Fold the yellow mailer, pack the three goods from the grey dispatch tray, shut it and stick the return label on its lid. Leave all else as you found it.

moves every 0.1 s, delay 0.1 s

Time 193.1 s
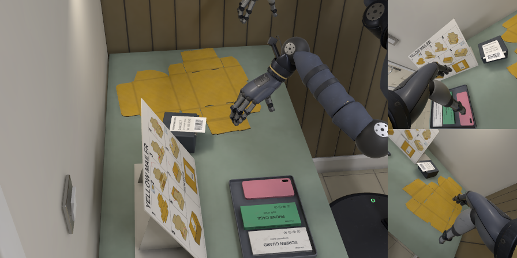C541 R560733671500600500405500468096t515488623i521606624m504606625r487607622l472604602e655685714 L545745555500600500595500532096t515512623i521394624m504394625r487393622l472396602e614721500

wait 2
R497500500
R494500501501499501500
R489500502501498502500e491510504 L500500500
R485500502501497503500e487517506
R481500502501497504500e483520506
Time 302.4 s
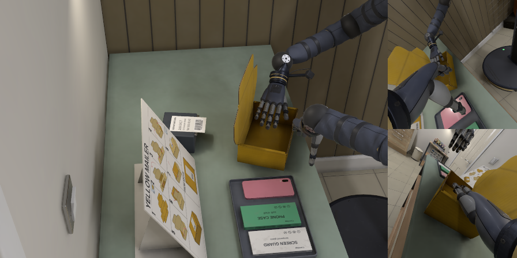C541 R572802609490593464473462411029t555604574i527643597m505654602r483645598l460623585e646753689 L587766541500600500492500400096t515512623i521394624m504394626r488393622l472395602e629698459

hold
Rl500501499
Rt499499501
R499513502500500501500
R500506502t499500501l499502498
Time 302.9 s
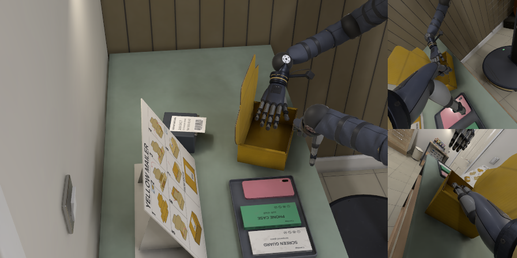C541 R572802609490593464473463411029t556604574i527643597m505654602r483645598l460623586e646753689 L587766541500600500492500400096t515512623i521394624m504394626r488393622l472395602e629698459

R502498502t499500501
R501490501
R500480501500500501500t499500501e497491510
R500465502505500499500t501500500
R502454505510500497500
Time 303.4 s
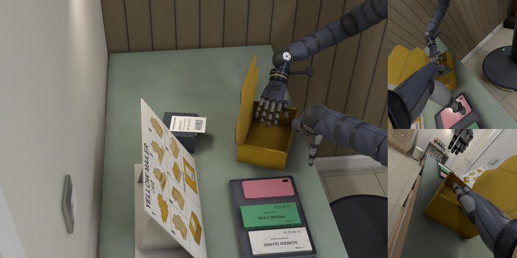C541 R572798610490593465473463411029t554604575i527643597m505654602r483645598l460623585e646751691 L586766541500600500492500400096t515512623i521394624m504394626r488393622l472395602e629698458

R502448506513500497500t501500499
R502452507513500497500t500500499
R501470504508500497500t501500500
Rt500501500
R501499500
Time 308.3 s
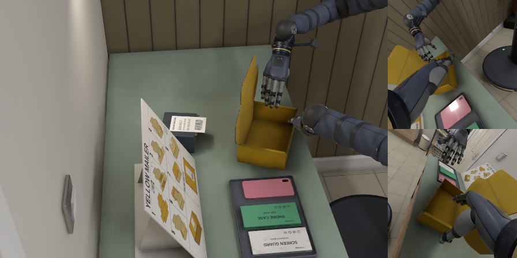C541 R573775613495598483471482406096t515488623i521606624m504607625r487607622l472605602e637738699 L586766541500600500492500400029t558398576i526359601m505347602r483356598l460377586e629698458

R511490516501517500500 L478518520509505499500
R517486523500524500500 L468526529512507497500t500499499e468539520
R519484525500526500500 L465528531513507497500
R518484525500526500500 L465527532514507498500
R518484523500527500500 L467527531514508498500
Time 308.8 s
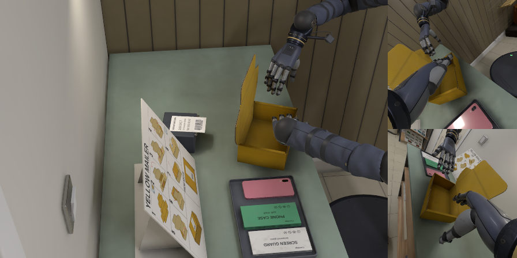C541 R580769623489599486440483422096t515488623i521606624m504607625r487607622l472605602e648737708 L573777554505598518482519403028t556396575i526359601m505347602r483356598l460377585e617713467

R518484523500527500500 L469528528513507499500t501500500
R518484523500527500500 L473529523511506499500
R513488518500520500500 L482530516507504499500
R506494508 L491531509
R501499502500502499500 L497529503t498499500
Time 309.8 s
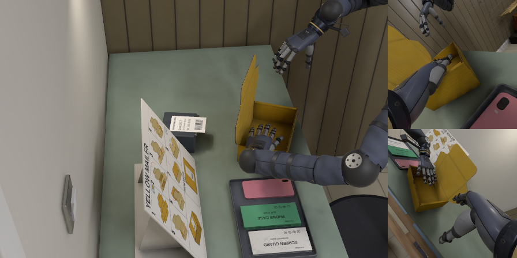C541 R588761634484598491413482454096t515488623i521606624m504607625r487607622l472605602e662736714 L559801568511593536473538411028t557396574i526359601m505347602r483356598l460377585e605737491

R499501499 L501514499t499500500
Lt498499500
hold
Lt499500501
L501513499t499500501
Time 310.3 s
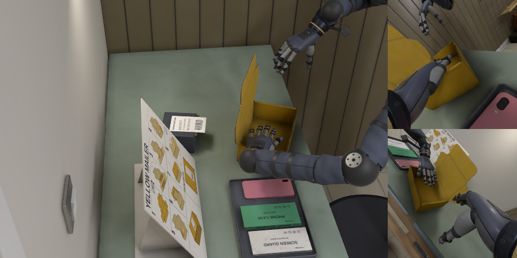C541 R588761634484598491413482454096t515488623i521606624m504607625r487607622l472605602e662736714 L559802568511593535473537411027t556396574i526359601m505347602r483356598l460377585e604737491

Lt500501501
hold
R496501499
Lt501501500
Lt500501500
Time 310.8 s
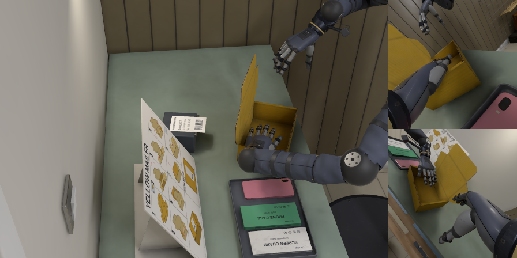C541 R588761634484598491413482454096t515488623i521606624m504607625r487607622l472605602e662736713 L559802568511593534473536411027t554396574i526359601m505347602r483356598l460377585e604737492

Lt501501501
Lt503501501
Lt505502501
L502509497t502501501
L502501498
L502493499
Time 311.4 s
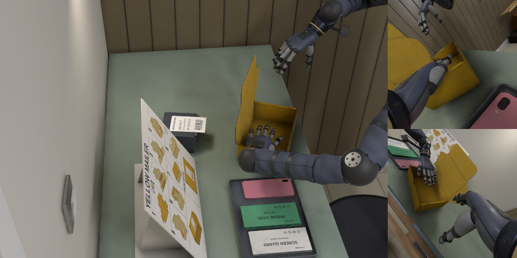C541 R588761634484598491413482454096t515488623i521606624m504607625r487607622l472605602e662736713 L559802568512593534473536411028t555396575i526359601m505347602r483356598l460377585e604737492

R499500499 L501486499t501500500
L500474498499500502500
L499460496494500503500e497475482
L498450495489500504500t500500499e494467480
L498448494487500504500e493466483
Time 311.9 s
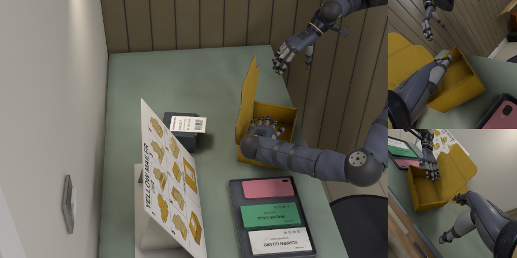C541 R587761634485598492413482454096t515488623i521606624m504607625r487607622l472605602e662736713 L559789566509595529472530409028t556397575i526359601m505347602r483356598l460377585e604731486

L499459495489500503500t499500499
L500479497
hold
Lt499499500
L499500500500500500500
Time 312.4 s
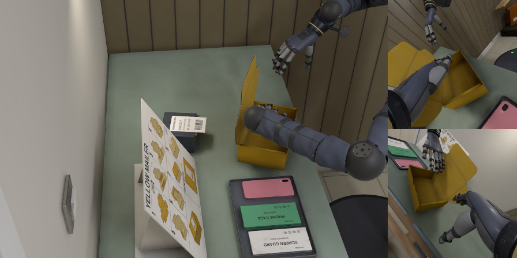C541 R587761634485598491413482454096t515488623i521606624m504607625r487607622l472605602e662736713 L558775564505598517471518406028t555397574i526359601m505347602r483356598l460377585e602721481

L500500500t500499500
hold
Lt501500500i501496495
Lt509506503i500501501m500502502
Lt522529518i497514512m499512510r501505505l501501502
Lt516559537i496524520m499526518r502512511l503504505
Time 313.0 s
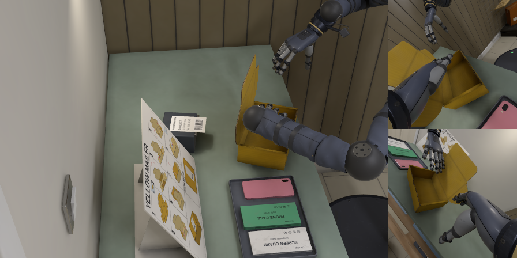C541 R587762634485598492413482454096t515488623i521606624m504607625r487607622l472605602e662736713 L558775564505598517471517406029t557397574i527359600m505347602r483356598l460377585e602721481

Lt486584546i495530519m499538519r504527520l507511511
Lt444586535r504527518l509512512
Lt443563515i499512506m500521506r503523512l508513511
Lt466531502m500510502r501513505l505509507
Lt489515497i500502501r500507502l502505504
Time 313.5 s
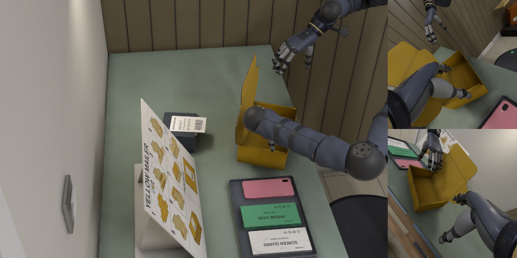C541 R587762634485598492413482454096t515488623i521606624m504607625r487607622l472605602e662736713 L558775564505598517471517406092t530498627i521392623m504388624r487386620l470390598e602721481

Lt494506498l501502502
hold
hold
hold
hold
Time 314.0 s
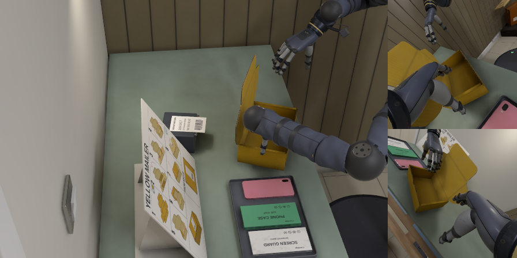C541 R587762634485598492413482454096t515488623i521606624m504607625r487607622l472605602e662736713 L558775564505598517471517406096t515512623i521394624m504394625r487393622l472395602e602721481

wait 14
L500498476497495500500t500497501i500502501m500503500r500503500l500502501
L501496452493490500500t500494501i500510501m500511500r500511500l501508504
L502496440492488501500i500510501r500511500
L503497441492489501500t500494500i500505500m500505500r500504500
L502499443492489500500t500496500r500502500l500499500
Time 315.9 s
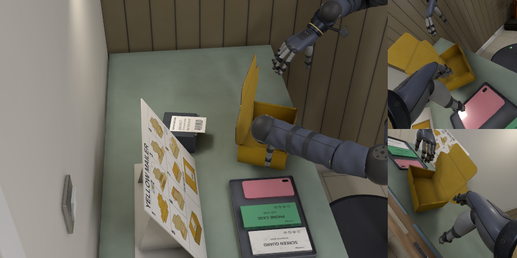C541 R587762634485598491413482454096t515488623i521606624m504607625r487607622l472605602e662736713 L559774544502600508484509402087t515506624i521404626m504403625r487403622l473402606e610715472

L500503446492488500500t500492501i500503500m500503500l500501501
L500515450493489501500t500498500i500501500m500501500
L501527454494491501500t500492501i500504500m500503500l500502501
L501536457494492500500t500502500i500499500m501500500e509494495
L500538462494493500500m501500500e505499498
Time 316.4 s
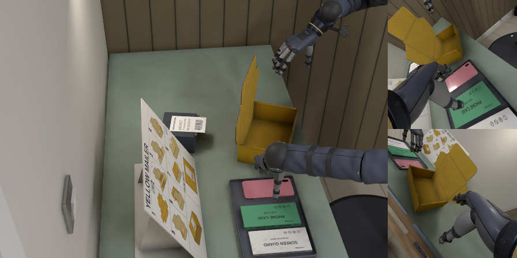C541 R588761634485598491413482454096t515488623i521606624m504607625r487607622l472605602e662736713 L559784515501600495505495400077t515498625i521407625m504405625r487404622l472404606e623706462

L500525477496496501500m500499500
L501509492
hold
L500499501
hold
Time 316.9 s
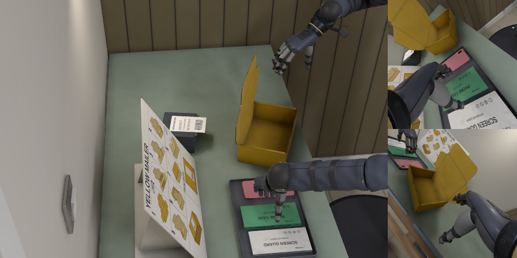C541 R587762634485598492413482454096t515488623i521606624m504607625r487607622l472605602e662736713 L559790508500600492508492401082t515502625i521405626m504405625r487404622l472404606e623706462

hold
hold
L500500501
hold
hold
hold
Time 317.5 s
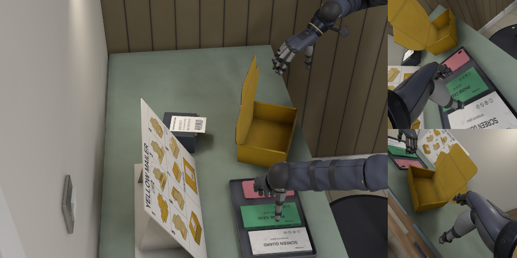C541 R587762634485598492413482454096t515488623i521606624m504607625r487607622l472605602e662736713 L559790509500600492508492401082t515502625i521405626m504405625r487404622l472404606e623707462

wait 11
L500509500
L499517499500499500500
L500517499
L500511499
L500508501
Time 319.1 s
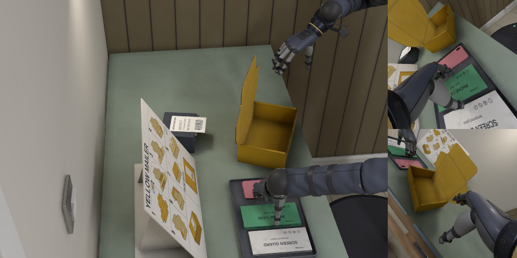C541 R587762634485598492413482454096t515488623i521606624m504607625r487607622l472605602e662736713 L559796508501600492509492401082t515502625i521405626m504405625r487404622l472404606e622709463

L500507501
L500505502
L500502505
L500500506
L500500506
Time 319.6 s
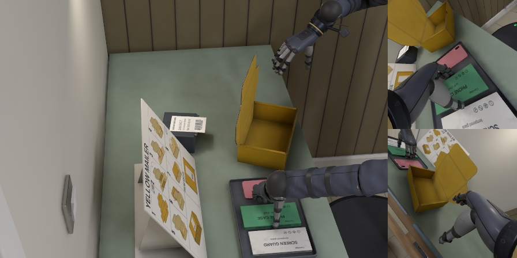C541 R587762634485598492413482454096t515488623i521606624m504607625r487607622l472605602e662736713 L558798510501600492509492401082t515502625i521405626m504405625r487404622l472404606e621711464

L500502503503500500500t500499500
L500503500506500500500
L501504497506500500500
L500504497506500501500
L500503498
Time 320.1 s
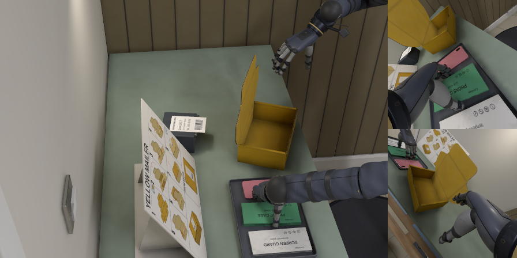C541 R587762634485598492413482454096t515488623i521606624m504607625r487607622l472605602e662736713 L559800510500600499509499400082t515502625i521405626m504405625r487404622l472404606e621712464

hold
L500500499500500500500
Lm500501500
hold
hold
hold
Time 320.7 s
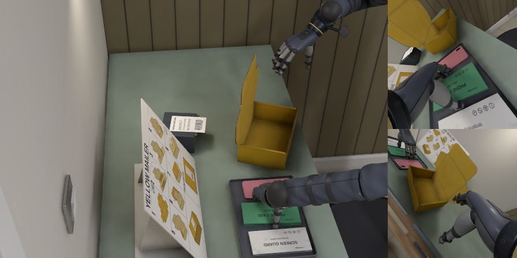C541 R587762634485598492413482454096t515488623i521606624m504607625r487607622l472605602e662736713 L558800510500600501509501400081t515501625i521405626m504405625r487404622l472404606e622713464

Lt499501499
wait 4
Lt500493501i500504500m500504500r500503500l500503501
Lt500485501i500511500m500512500r500511500l500511503
Li500511500m500512500r500511500l500509502
Lt500499500i500499500m500500501r500499500
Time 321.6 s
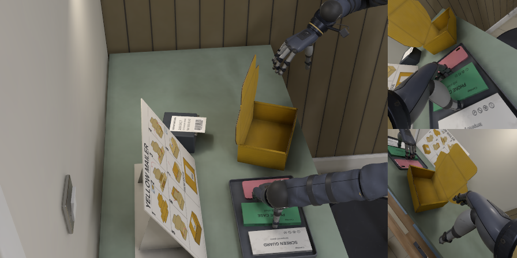C541 R587762634485598492413482454096t515488623i521606624m504607625r487607622l472605602e662736713 L558800510500600501509501400075t515499624i521409626m504408625r487407622l472408608e622713464

Lt500491500i500500501m500499500r500499500l500499500
Lt500483501i500503501m500500499r501500500
Lt500480500i500508500m500503499
Li500509500m500505500
Li500509500m500506500
hold
